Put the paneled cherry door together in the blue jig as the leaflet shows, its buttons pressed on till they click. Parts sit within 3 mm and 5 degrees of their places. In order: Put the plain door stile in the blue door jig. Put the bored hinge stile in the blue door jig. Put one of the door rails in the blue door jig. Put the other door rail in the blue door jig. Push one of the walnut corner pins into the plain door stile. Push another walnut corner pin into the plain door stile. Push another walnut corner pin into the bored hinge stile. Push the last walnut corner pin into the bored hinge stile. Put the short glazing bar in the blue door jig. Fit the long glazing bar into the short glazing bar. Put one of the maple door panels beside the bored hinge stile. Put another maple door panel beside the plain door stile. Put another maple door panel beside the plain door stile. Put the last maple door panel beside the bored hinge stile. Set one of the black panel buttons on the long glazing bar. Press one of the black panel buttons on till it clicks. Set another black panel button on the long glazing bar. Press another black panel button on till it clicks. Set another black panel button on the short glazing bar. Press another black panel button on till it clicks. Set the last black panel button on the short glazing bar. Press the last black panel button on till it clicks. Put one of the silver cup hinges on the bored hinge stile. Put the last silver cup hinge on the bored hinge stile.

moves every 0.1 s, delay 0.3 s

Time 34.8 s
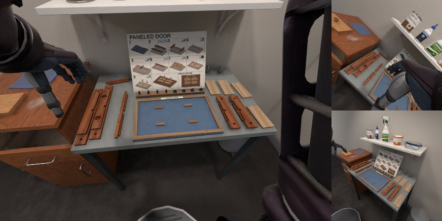C548 R449543303500600500483500598080t513490603i518589604m503590605r489590602l476588586e520483278

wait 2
Ri501500500r500491501l500498501
Rm501500500r500464495l502480506
Ri502500500m502500500r502446473l505455497
Rr502457456l506449473
Rl503468461
Rl502490471
Rl500500486
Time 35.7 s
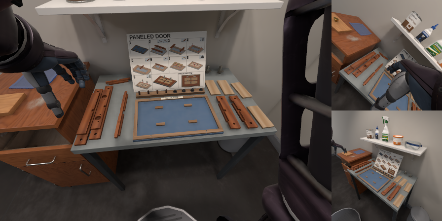C548 R449543303500600500483500598080t513490603i519589604m505590605r490542587l479553589e520483278

Rt500501500i500499500m500499500r500501496l501500495
R505503499500503500500t500512501i500487501m500488500
R513508498500509500500t500509501e505502505
R525514497500517500500t500507501i500494501m500489500r500500499e507500504
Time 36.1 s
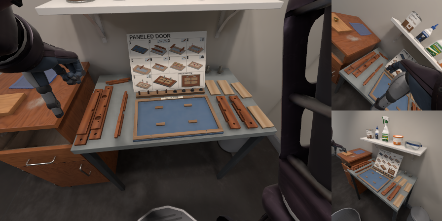C548 R449543303500600500483500598080t513489603i520589604m505590605r491533559l482532552e520483278

R535520497500524500500t500505500i500497500e507496495
R542524496500528500500t500508501i500497500r500500499l500500499e506491485
R546526495500531499500t501525499i499487500m500491499r500500497l500500498e504492484
R546526495500532499500t500508500i500497500m500496499r500500499l500500499e503494489
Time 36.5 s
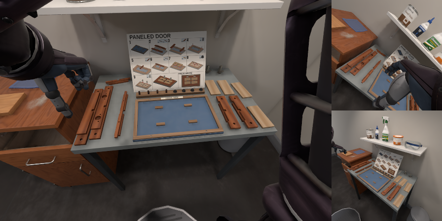C548 R455547302499600500498500600065t513499605i520578606m505577605r491534556l482532550e522483278

R546526495500532499500t500494499i500503500m500502500l500500501e502496493
R546527495500532499500r500500501l500500501e502497496
R546526495500531500500e504501504
R546526495500531500500e505503508
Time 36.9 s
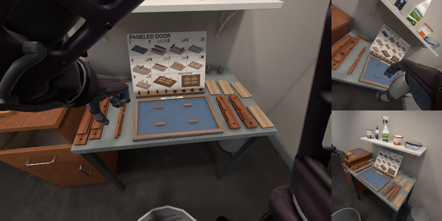C548 R471555301499600500533500594041t513516605i519569606m505570605r491534554l482533549e524480274

R546527496499531499500t500499500e505503508
R546527496499531499500e505505511
R546526495500532499500e511509521
R544526495500532500500
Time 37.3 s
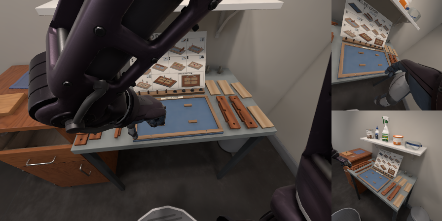C548 R492567299499600500573500568059t513503604i520575606m505576605r491534555l482533550e526481275

R541525497500531500500e517514527
R537524497500531499500e518516528
R533522497500531499500e523520531
R528521498500531499500e523521529
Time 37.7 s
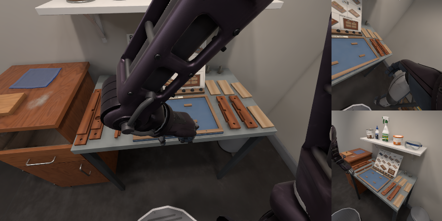C548 R509578297499600500595501531060t513503604i520575606m505576605r491534555l482533550e531484283

R522520499500531500500
R516519500500531500500
R511517501500531499500
R505515502500531499500
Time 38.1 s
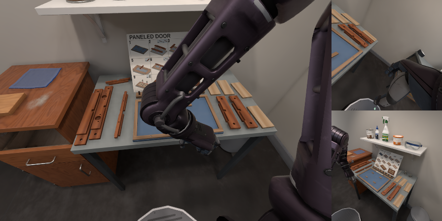C548 R522587296500600500599500490060t513503604i520575606m505576605r491534555l482533550e540492294

R499513503500531500500e515519516
R493511503500531500500e516521516
R488510504500531500500e513520514
R482509506500531500500e508518513
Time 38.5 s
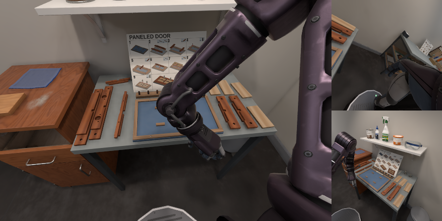C548 R526593297500600500586500449060t513503604i520575606m505576605r491534555l482533550e544499300

R476507507501531500500e508519513
R470505507500531500500e505520513
R464504508500531500500e503522513
R457502510500531500500e500524514
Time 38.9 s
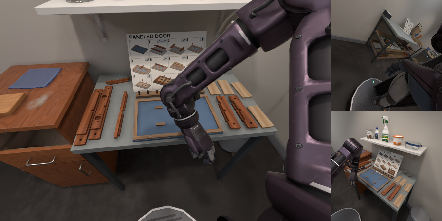C548 R521597299500600500557500418060t513503604i520575606m505576605r491534555l482533550e548506306

R452500510501530500500e494521513
R447499511501531501500e490520512
R444498511501531501500e484517510
R442498512500531501500e482517509
